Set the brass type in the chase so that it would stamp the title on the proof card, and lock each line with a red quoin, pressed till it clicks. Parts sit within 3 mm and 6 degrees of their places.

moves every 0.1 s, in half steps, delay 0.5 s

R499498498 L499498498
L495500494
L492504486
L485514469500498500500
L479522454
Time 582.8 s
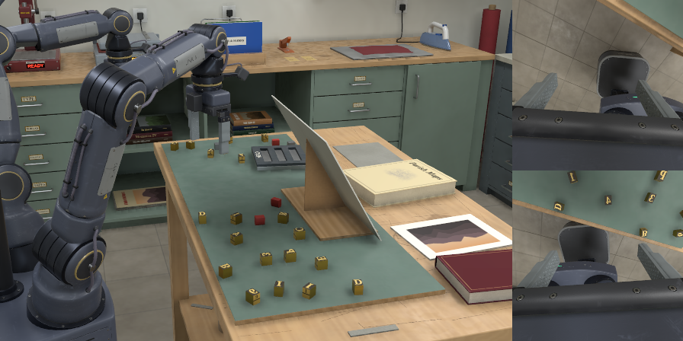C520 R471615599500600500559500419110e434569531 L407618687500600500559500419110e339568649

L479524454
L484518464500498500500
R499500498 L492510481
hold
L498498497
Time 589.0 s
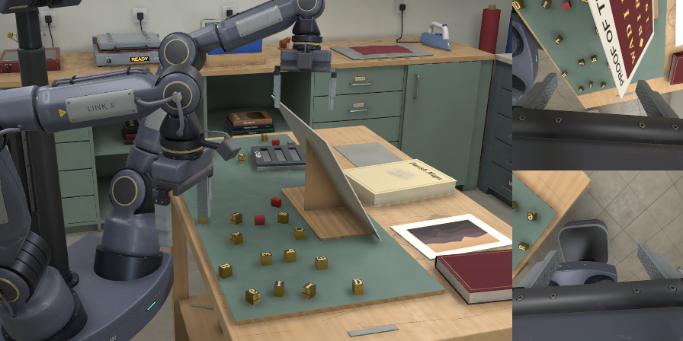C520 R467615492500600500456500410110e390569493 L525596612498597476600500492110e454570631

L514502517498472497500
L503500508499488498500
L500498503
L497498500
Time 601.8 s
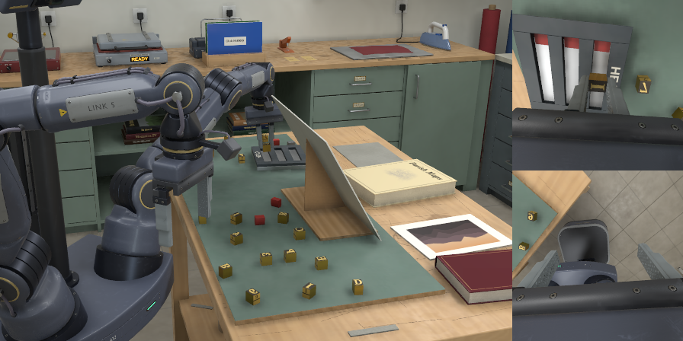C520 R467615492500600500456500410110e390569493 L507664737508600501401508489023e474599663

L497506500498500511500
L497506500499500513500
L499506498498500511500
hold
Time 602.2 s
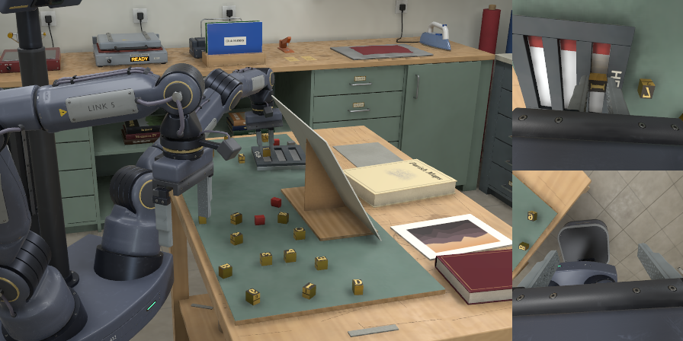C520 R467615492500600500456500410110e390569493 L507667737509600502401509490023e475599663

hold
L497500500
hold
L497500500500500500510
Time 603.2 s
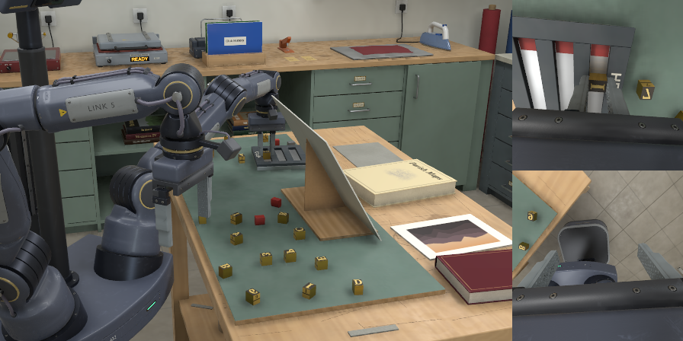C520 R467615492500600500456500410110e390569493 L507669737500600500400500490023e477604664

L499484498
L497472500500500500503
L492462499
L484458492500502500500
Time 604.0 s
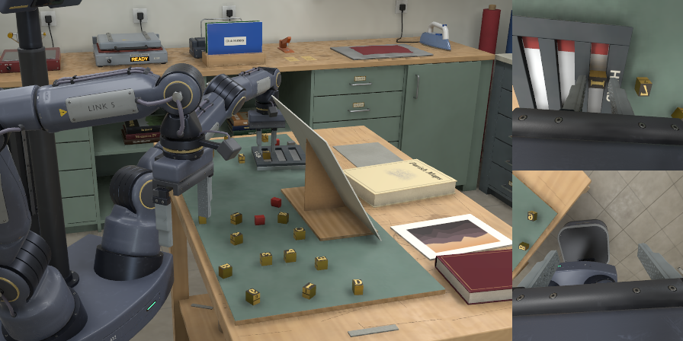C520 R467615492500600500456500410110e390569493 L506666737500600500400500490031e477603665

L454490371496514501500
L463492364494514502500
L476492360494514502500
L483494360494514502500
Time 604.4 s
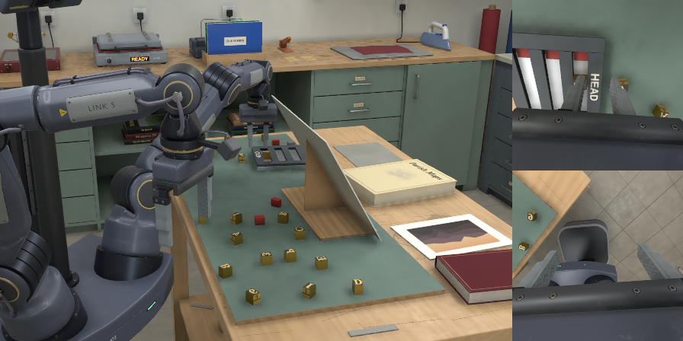C520 R467615492500600500456500410110e390569493 L498661730500600499400500494034e474594658

L491494361494514502500
L495496363494514502500
L500496360493514500500
L504496362494514499500
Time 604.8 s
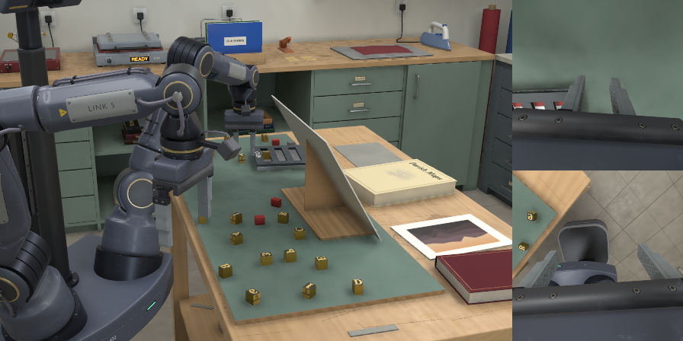C520 R467615492500600500456500410110e390569493 L489659703500600496400500504034e458575642

L508496361494514502500
L511496364494512502500
L516498361494514502500
L518498364494514502500
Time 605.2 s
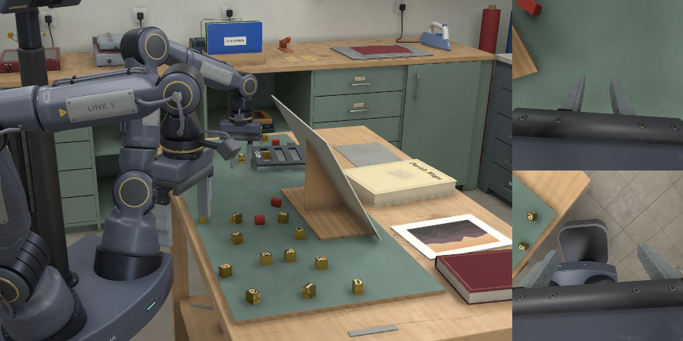C520 R467615492500600500456500410110e390569493 L487659675499600492401500514034e432568639

L522498363494514502500
L525500364493512500500
L528500361493512500500
L529500363494514502500
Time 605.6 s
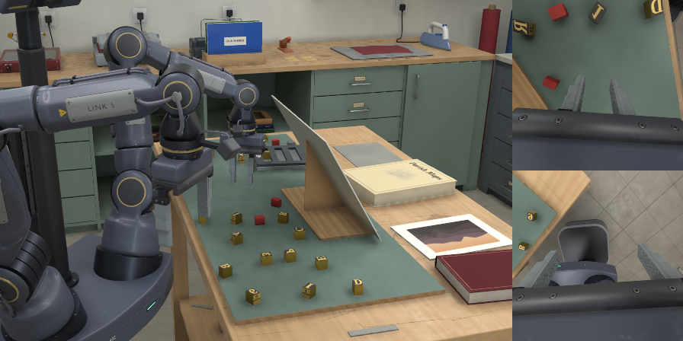C520 R467615492500600500456500410110e390569493 L488658646497599489403500524034e420569641

L535500364494514502500
L537502367494514502500
L541502365494514502500
L544502370494512502500
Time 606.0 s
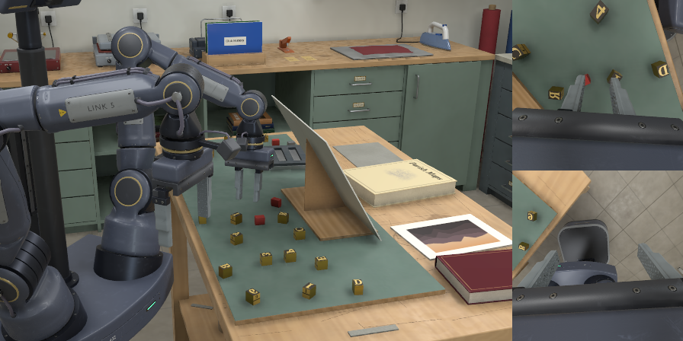C520 R467615492500600500456500410110e390569493 L493658619495599486406500534034e424569643

L550502371492512503500
L554502373492514503500
L558502375494514502500
L562504377493512500500
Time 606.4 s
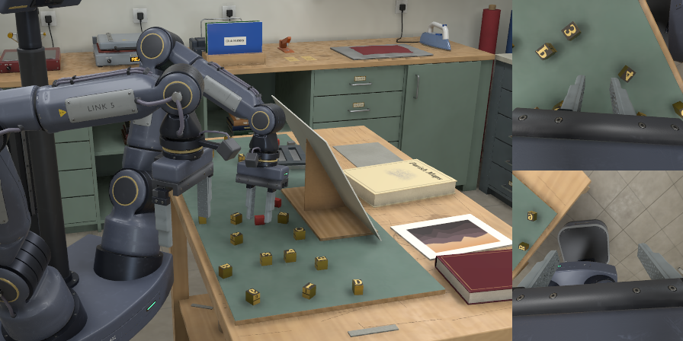C520 R467615492500600500456500410110e390569493 L499659591492598484410499543034e441568638

L564504387494512502500
L560506405496512501500
L543516437
L523526466497504500500
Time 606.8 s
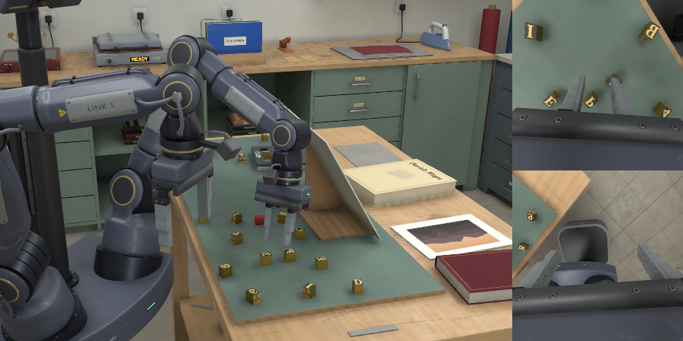C520 R467615492500600500456500410110e390569493 L509660564487597481415499552034e460571625

L511542487
L504548499
L501542502
L500526500
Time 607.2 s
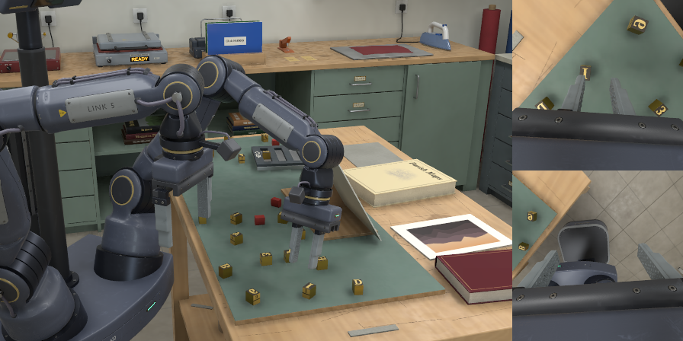C520 R467615492500600500456500410110e390569493 L521661543485597480420499559034e477579609

L498510501
hold
hold
hold
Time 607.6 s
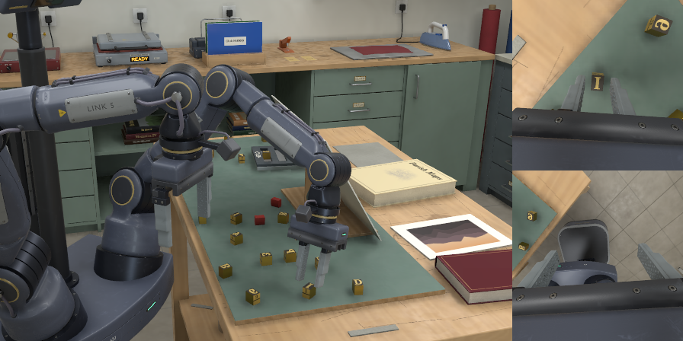C520 R467615492500600500456500410110e390569493 L523670540484597480420500560034e482584605

hold
hold
hold
L498500501
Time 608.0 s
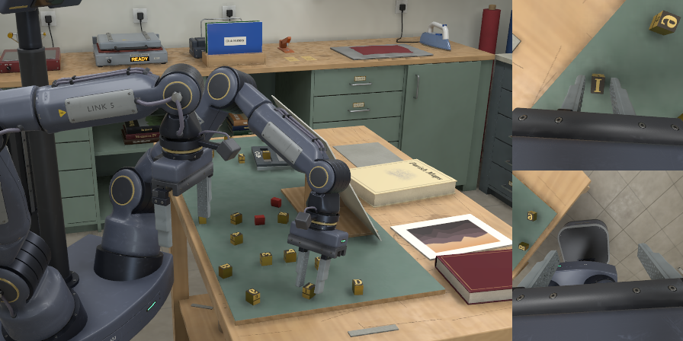C520 R467615492500600500456500410110e390569493 L523672540484597479420500560034e483585604

hold
hold
hold
hold
L498500501500502500466
L498500501500504500500
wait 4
L498496501
L498484501
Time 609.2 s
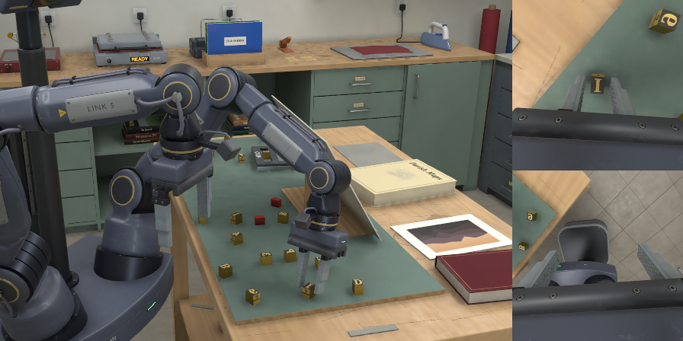C520 R467615492500600500456500410110e390569493 L523672540484597480421500562034e483585604

L498468501
L497450502
L495440506500498500500
L484448522500492500500
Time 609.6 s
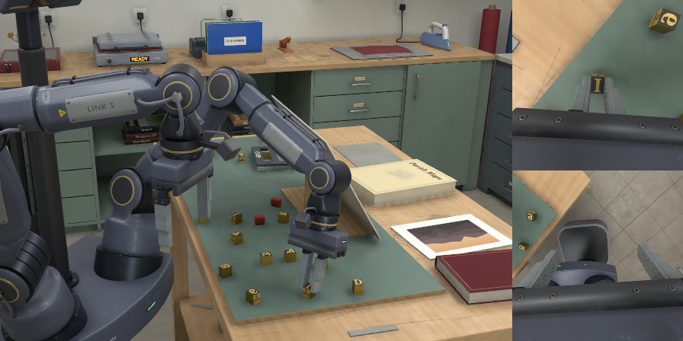C520 R467615492500600500456500410110e390569493 L523672540484597480421500562017e483585604

L470464544498484501500
L454480573498472501500
L441486599498464501500
L436490613498460501500
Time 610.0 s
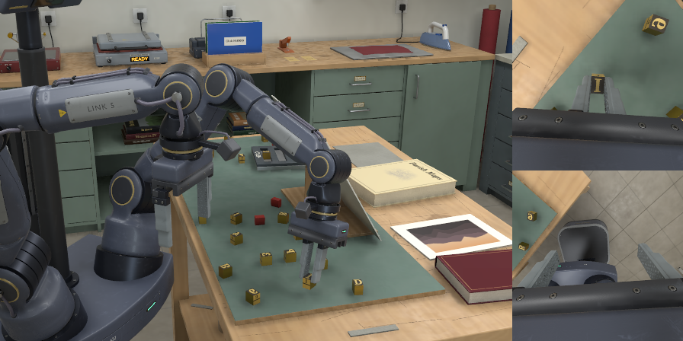C520 R467615492500600500456500410110e390569493 L523665540484597480421500561017e481583605

L438492619498458501500
L443494620501458502500
L448494623501458502500
L454494627498458501500
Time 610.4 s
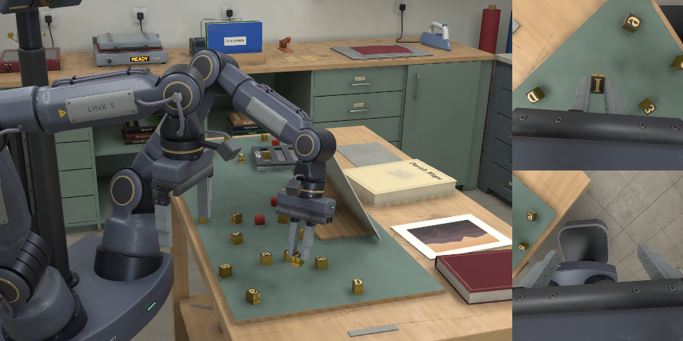C520 R467615492500600500456500410110e390569493 L516659551487596477413500549017e473577614

L459494628498458501500
L463494633500456500500
L469496631501458502500
L474498632500458500500
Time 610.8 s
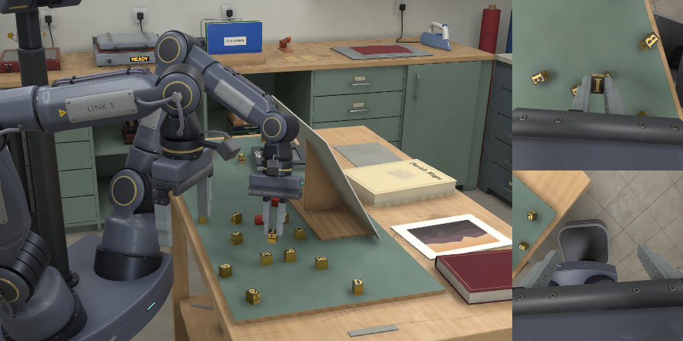C520 R467615492500600500456500410110e390569493 L505657576495596473402500521017e452569632

L480498633500458500500
L484496639500458500500
L491496637500458500500
L496498638500458500500
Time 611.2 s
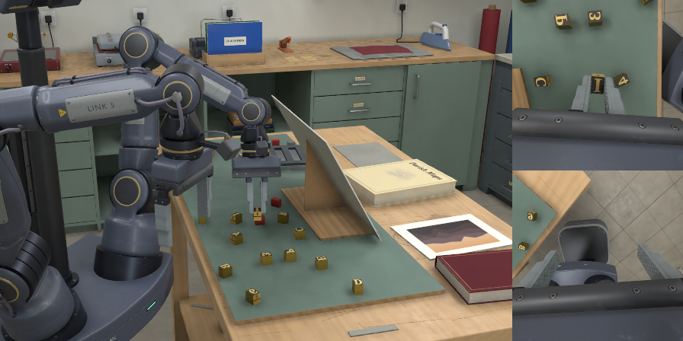C520 R467615492500600500456500410110e390569493 L497657602503596471401500490017e430569642

L502500639500456500500
L506500639500458500500
L510500641500458500500
L515500637502458499500
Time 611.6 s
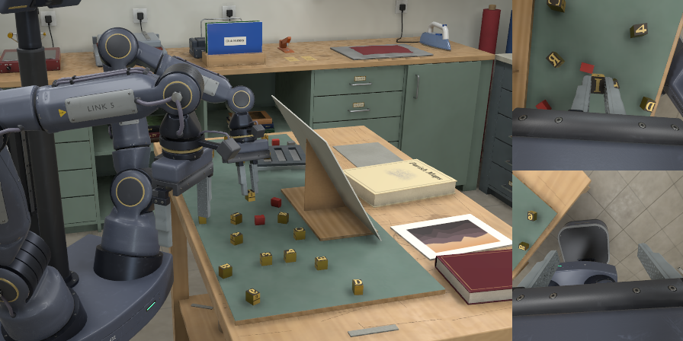C520 R467615492500600500456500410110e390569493 L493656630512595472408500461017e415570643

L519502639502456499500
L522502640502456499500
L527502636502458499500
L531502638502458499500
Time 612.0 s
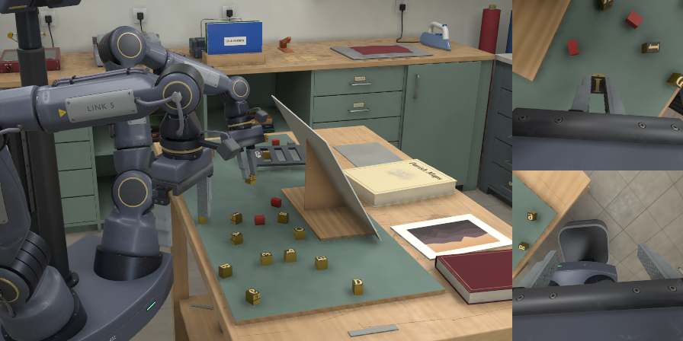C520 R467615492500600500456500410110e390569493 L494657658520595475424499435017e418568640

L534504636500458497500
L535504635500458497500
L539504632500458497500
L541506633500456497500
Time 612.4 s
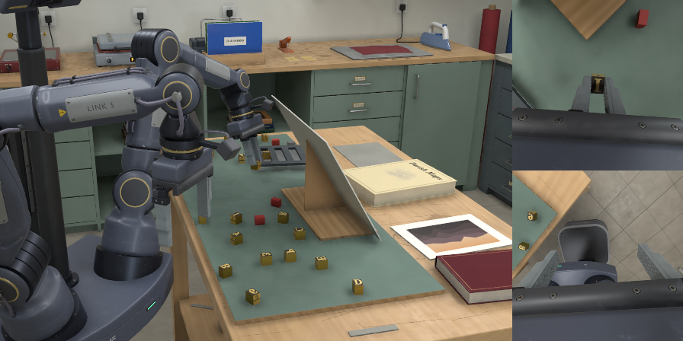C520 R467615492500600500456500410110e390569493 L499657686527595483448499415017e438568639

L544506626500458497500
L542504613500462497500
L535502590500470497500
L521506554502480496500
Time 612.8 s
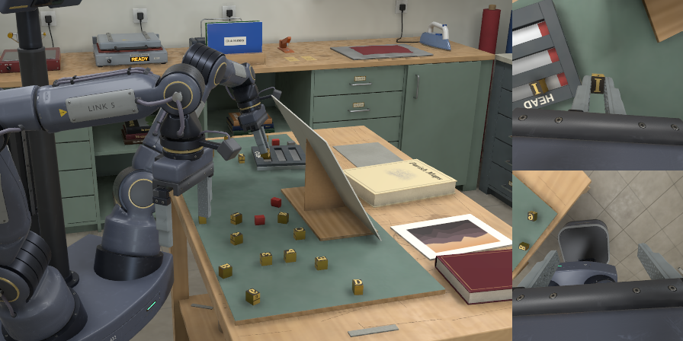C520 R467615492500600500456500410110e390569493 L506658715532595491476499403017e465580645

L510510525
L504510505502496499500
L500510500
L499506498
